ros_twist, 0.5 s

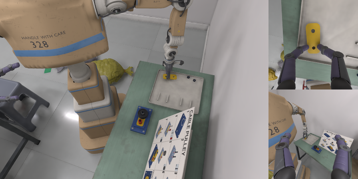R 301 -114 522, -13 99 -7, 99 13 0, 126, tips 0 -74 146, 0 74 147. L 67 536 29, 0 0 -100, 97 -23 0, 23, tips 0 19 146, 0 -20 146. Base. Camera 735 254 993, -54 4 -84, 20 98 -8

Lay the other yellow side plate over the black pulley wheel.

right_twist: {linear: {x: 0.000, y: -0.001, z: 0.000}, angular: {x: 0.00, y: 0.00, z: 0.00}}
right_gripper: {position: 0.126}
right_thumb: {thumb_x: 0.000, thumb_y: 0.000, thumb_z: 0.000}
right_index: {index_x: 0.000, index_y: 0.000, index_z: 0.000}
left_twist: {linear: {x: 0.132, y: -0.119, z: 0.061}, angular: {x: 0.00, y: 0.00, z: 0.56}}
left_gripper: {position: 0.008}
left_thumb: {thumb_x: 0.000, thumb_y: 0.000, thumb_z: 0.000}
left_index: {index_x: 0.000, index_y: 0.000, index_z: 0.000}
cmd_vel: {linear: {x: 0.000, y: 0.000}, angular: {z: 0.000}}
